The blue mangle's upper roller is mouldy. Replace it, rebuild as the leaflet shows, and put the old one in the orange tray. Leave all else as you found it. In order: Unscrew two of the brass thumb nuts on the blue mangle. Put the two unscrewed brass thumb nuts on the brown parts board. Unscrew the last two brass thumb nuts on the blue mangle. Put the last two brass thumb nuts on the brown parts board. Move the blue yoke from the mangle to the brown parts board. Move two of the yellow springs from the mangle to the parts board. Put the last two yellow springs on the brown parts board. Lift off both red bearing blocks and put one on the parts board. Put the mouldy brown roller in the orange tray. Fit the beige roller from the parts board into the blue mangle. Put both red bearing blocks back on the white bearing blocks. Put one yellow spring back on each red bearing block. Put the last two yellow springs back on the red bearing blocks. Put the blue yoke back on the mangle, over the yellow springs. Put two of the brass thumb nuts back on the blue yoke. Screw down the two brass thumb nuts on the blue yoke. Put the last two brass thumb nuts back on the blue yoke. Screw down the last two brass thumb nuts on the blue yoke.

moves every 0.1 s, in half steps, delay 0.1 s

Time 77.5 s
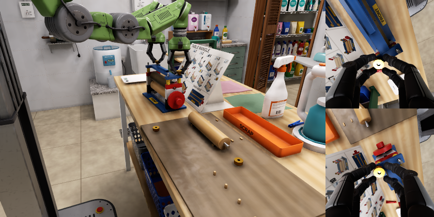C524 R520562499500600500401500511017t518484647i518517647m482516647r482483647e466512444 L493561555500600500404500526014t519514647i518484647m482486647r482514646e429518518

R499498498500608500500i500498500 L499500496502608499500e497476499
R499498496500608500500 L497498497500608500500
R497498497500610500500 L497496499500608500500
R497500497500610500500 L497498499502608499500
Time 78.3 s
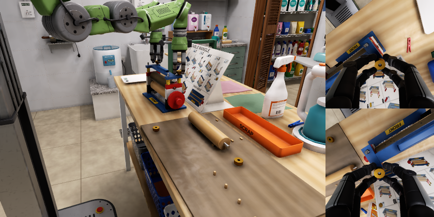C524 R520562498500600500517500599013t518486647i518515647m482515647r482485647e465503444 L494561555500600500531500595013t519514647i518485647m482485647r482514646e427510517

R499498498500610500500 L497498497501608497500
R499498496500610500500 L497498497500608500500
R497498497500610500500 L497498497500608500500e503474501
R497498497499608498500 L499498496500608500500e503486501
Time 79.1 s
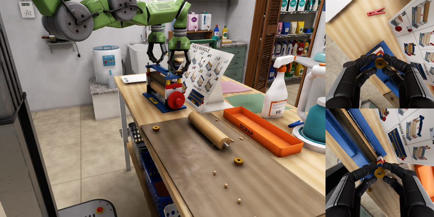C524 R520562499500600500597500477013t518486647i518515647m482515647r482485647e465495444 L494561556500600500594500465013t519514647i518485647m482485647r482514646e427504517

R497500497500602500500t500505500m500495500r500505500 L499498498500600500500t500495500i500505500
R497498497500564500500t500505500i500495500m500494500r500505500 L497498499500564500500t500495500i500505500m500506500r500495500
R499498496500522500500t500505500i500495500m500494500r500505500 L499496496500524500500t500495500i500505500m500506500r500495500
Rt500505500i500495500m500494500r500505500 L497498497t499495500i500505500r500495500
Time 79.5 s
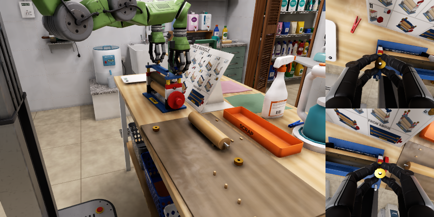C524 R520562499500600500561500421003t518491647i518510647m482510647r482490647e465495444 L494561556500600500551500414003t519509647i518490647m482491647r482511646e427503517

R497498497t500501499i500498499m500498499r500502499 L497498497i500502500r500495500
R497500497500492500500t500504497i500494496m500493496r500507496e503510503 L497500497499492498500t499497498i500505497m500505497r500496498e503498501
R497500497500454500500t500508495i500489494m500488493r500511494 L497500497500454500500t500493496i500510495m500510494r500491495
R497498499500414500500t500507497i500491496m500490495r500509496 L495498498500414500500t500490494i500516492m500516491r500486492
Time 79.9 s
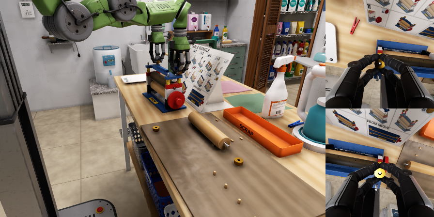C524 R520562498500600500562500421000t518493646i518507646m482507647r482493646e465495444 L494561555500600500551500414000t519506647i518492647m482494647r482507647e427503517

R497496499500394500500i500491496m500490495r500509496 L497498497500394500500t500489495i500515493r500485493
R497496497502392499500t500505498i500491496m500491496r500509496 L497498497500390500500
R497496499502390499500t500506497i500489495m500490495r500511495 L497496497501392502500m500513494r500489495
R497496499500390500500t500507497m500489495r500511495 L497498497501392502500
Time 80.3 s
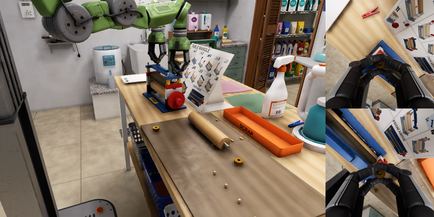C524 R520562498500600500598500481000t519497645i518505645m482503645r482496645e465499443 L494561555500600500595499469000t519505646i518497645m482497645r482504645e427507517

R497496499500390500500i500488494 L497498497500392500500r500489494
R497498499500392500500r500512494 L497498499500392500500t499490495
R497498499500390500500i500487494m500489495 L497498499500392500500r500488494
R497498499500390500500 L497498499500392500500
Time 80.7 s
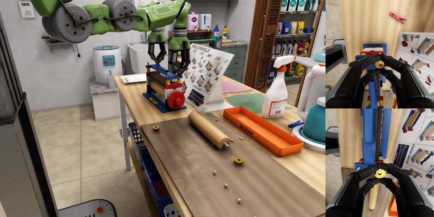C524 R520562498500600500581500558000t519497645i518505645m482502645r482495645e465503444 L494561555500600500588500547000t519505646i518497645m482498645r482504645e427511517

R497498499500390500500 L497498499501390502500
R497498497500392500500 L496498499499392503500
R497498497500390500500t499507496 L496498499500392500500
R497498497500390500500 L496498499500392500500
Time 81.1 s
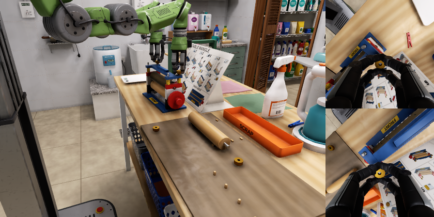C524 R520562498500600500513500599000t519497645i518505646m482502645r482495646e465506444 L494561555500600500527500596000t519505646i518497645m482498646r482504645e428515517

R497498497500390500500 L496498499500392500500
R497498497500392500500r500514494 L494498500500392500500
R497498497500390500500 L493498498498390501500
R497498499500390500500 L495500498498390501500
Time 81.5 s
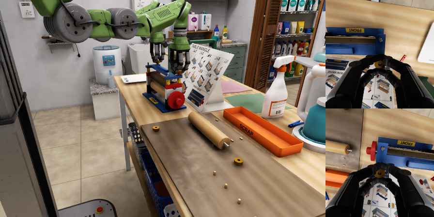C524 R520562498500600500437500578000t519498645i518505646m482502645r482495646e466509444 L494561555501600500450500586000t519504646i518497645m482496646r482503644e429519518

R497498499500390500500 L495500498499392503500
R497498497500390500500r500514493 L495500498499392503500e505502502
R497498499500392500500 L497500497500392500500e503496501
R497498499502390499500 L495500498500392500500
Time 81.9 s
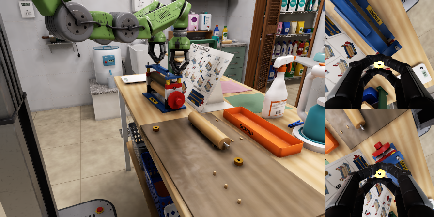C524 R520562498499600500400499507000t519498645i518505646m482502645r482495646e466512444 L494561555500600500403500523000t519504646i518498644m482494647r482502644e430522518

R497498499502390499500 L495500498498392501500e503500501
R499498498500390500500 L497500497498392501500
R497498499499392498500 L497500499500392500500e504500501
R497498497500400500500 L497500499500400500500
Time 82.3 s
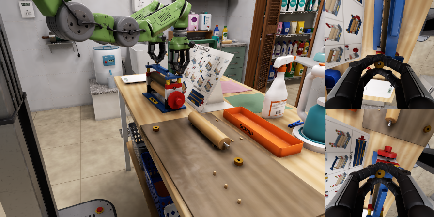C524 R520562498499600500427499431000t519498645i518504645m482502645r482496646e467515445 L494561555500600500416500445000t519504646i518498644m482494647r482502644e430522518

R497494497500436500500 L495496498500436500500
R497492499502476499500 L495494498500476500500
R497490499t499506497i500490495m500491495r500511494 L497492499
R497490497t499504498i500492496m500493496r500508496 L497490499
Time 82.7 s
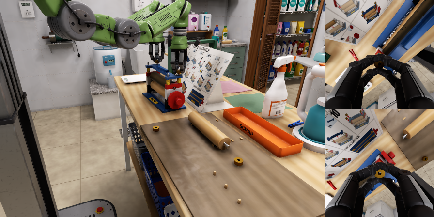C524 R520561499500600500468500405000t519498645i518504645m482502645r482496646e467517445 L494561555500600500452500412000t519504646i518498644m482495647r482502644e430523518

R497492497 L497490499
Rm500493497 Lt500493497i500507498m500511495r500495498
Lt500495498i500503499m500508496r500498500
Lt500496498
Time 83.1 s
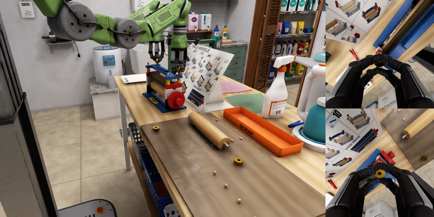C524 R520560498500600500468500405000t519497645i518504645m482502645r482496645e467516445 L494559555500600500452500412000t518505646i518497645m482494647r482503644e430522519

L497498497t500496498
Lt500495498i500506498m500510496r500495498
Lt500493497i500508497m500511495r500493497
Lt500495498i500506498m500509496r500495498
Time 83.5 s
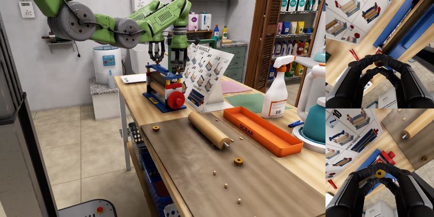C524 R520560499500600500468500405000t519497645i518504645m482502645r482496645e467516445 L494559555500600500452500412000t519505647i518495646m482494647r482506646e430522519

R499496498
Lt500493497i500508496m500510495r500493497
Lt500492496i500510495m500512494r500491496
R497498497 Lt500491496i500511495m500513494r500490496
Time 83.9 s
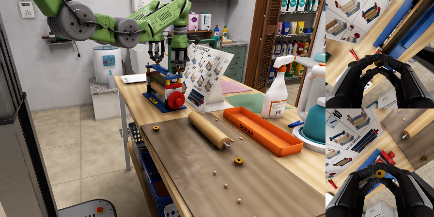C524 R520560499500600500468500405000t519497645i518504645m482502645r482496645e467516445 L494559555500600500452500412000t519506647i518494646m482494647r482506646e430522519

R497502497 L499502498t500493496i500509495m500511494r500492496
Lt500499498i500502498m500503497r500499498
Lt500506499i500494500m500494499r500506500
Lt500509500i500491501m500491500r500509501
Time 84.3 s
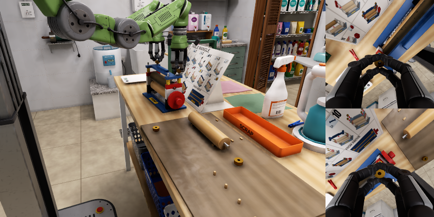C524 R520561499500600500468500405000t519497645i518503645m482502645r482496645e467516445 L494560555500600500452500412000t519506646i518494646m482494647r482506645e430522519

L497498497
hold
Lt500501500m500498500
hold
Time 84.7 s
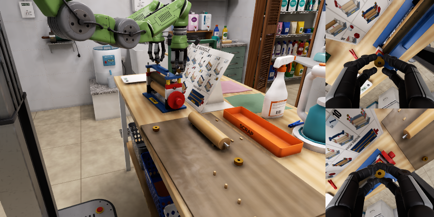C524 R520560499500600500468500405000t519497645i518503645m482502645r482496645e467516445 L494560555500600500452500412012t519515646i518486647m482486647r482514646e430522519

L499500498
L499504498
L497506497
L497506497500500500500
